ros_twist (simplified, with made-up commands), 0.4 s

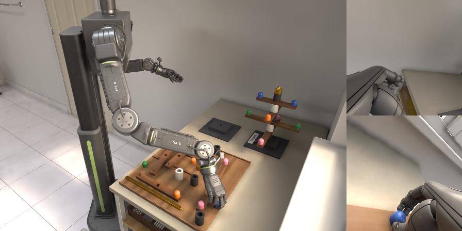R 452 -545 32, 0 0 -100, 35 -94 0, 17, tips 13 23 104, 19 53 105, 5 53 105, -8 34 53, -18 33 48. L 370 259 200, 61 -61 -51, -63 -76 15, 81, tips 13 10 103, 18 -89 104, 3 -90 105, -11 -90 102, -24 -88 86. Base. Camera 257 -1151 742, 5 87 -49, 100 -6 -1

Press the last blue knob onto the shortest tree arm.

right_twist: {linear: {x: -0.019, y: 0.170, z: 0.092}, angular: {x: 0.01, y: -0.01, z: 0.43}}
right_gripper: {position: 0.002}
right_thumb: {thumb_x: -0.001, thumb_y: 0.010, thumb_z: -0.003}
right_index: {index_x: 0.000, index_y: -0.004, index_z: -0.001}
right_middle: {middle_x: 0.000, middle_y: -0.007, middle_z: 0.000}
right_ring: {ring_x: 0.000, ring_y: 0.000, ring_z: -0.004}
right_little: {little_x: 0.002, little_y: 0.004, little_z: -0.007}
left_twist: {linear: {x: 0.000, y: 0.000, z: 0.000}, angular: {x: 0.00, y: 0.00, z: 0.00}}
left_gripper: {position: 0.081}
left_thumb: {thumb_x: 0.000, thumb_y: 0.000, thumb_z: 0.000}
left_index: {index_x: 0.000, index_y: 0.000, index_z: 0.000}
left_middle: {middle_x: 0.000, middle_y: 0.000, middle_z: 0.000}
left_ring: {ring_x: 0.000, ring_y: 0.000, ring_z: 0.000}
left_little: {little_x: 0.000, little_y: 0.000, little_z: 0.000}
cmd_vel: {linear: {x: 0.000, y: 0.000}, angular: {z: 0.000}}
